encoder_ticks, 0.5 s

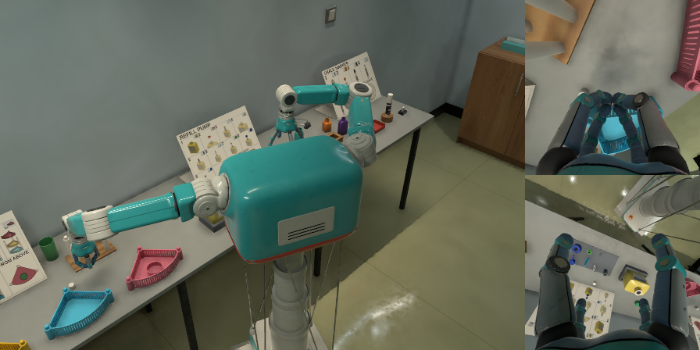R joints 87 50 -62 118 102 -97 -3, 360 -135 382, 0 1 -100, 0 100 1, 126, tips 0 -73 123, 72 0 123, 0 72 123, -72 0 123. L joints 3 89 -36 74 -82 57 -96, 279 702 107, 0 2 -100, 20 -98 -2, 8, tips 0 10 122, 10 0 123, 0 -11 123, -11 0 122. Torso joints 525. Base. Camera -1081 472 1396, 76 -26 -60, -35 -94 -3
3037,2622,1348,3395,3206,945,2015,126,0,-73,123,72,0,123,0,72,123,-72,0,123,2080,3058,1644,2884,1114,2700,956,8,0,10,122,10,0,123,0,-11,123,-11,0,122,525,0,0,2048

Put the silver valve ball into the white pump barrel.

3037,2622,1348,3395,3206,945,2016,126,0,-73,123,72,0,123,0,72,123,-72,0,123,2131,3115,1642,3152,1017,2738,1246,0,0,0,116,-5,0,113,0,5,113,4,0,113,525,0,0,2048
